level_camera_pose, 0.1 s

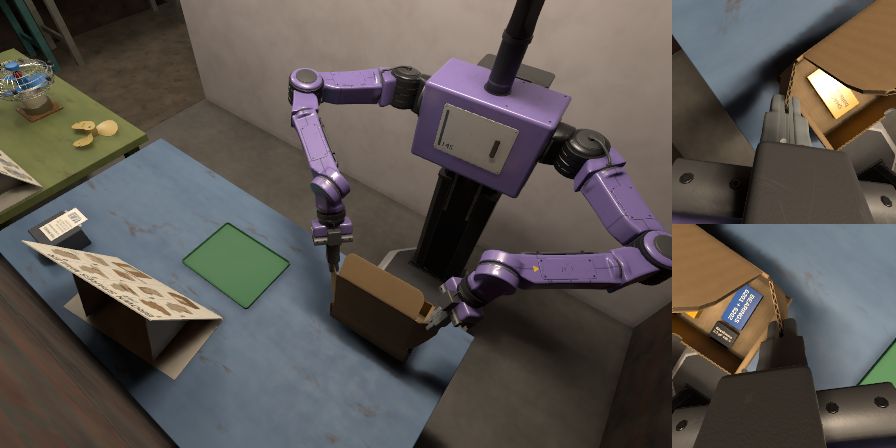R 11 824 549, 5 89 -44, -99 -3 -17, 2. L 239 819 390, -44 89 -10, -17 2 98, 2. Base. Camera 1017, 2 77 64, 100 -2 0
R503706387505589456401497483002 L560705347456589490483502598002 B500500500

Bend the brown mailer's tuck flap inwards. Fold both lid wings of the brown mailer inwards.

R505706388497589454400497501000 L559705350458589481464503593000
